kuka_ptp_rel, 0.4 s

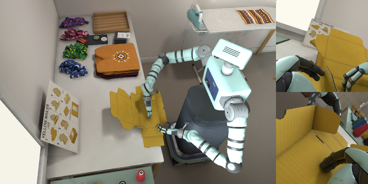R joints 63 36 -62 85 102 -63 -18, 491 -12 14, 0 1 -100, 8 100 1, 64, tips 13 0 104, 18 77 105, 3 77 104. L joints 12 56 -47 125 130 32 -35, 412 119 55, 34 -86 -38, -94 -31 -15, 63, tips 13 -1 104, 18 -77 106, 3 -77 105. Torso joints 230. Base. Camera 754 755 1368, -13 -57 -81, -99 16 4

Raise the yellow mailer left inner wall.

R: PTP_REL {A1 -0.01, A2 0.05, A3 0.00, A4 0.10, A5 -0.04, A6 0.02, A7 0.06}
R: GRIP(62.6)
L: PTP_REL {A1 -8.02, A2 19.81, A3 10.87, A4 -0.01, A5 5.00, A6 -22.87, A7 15.56}
L: GRIP(63.7)
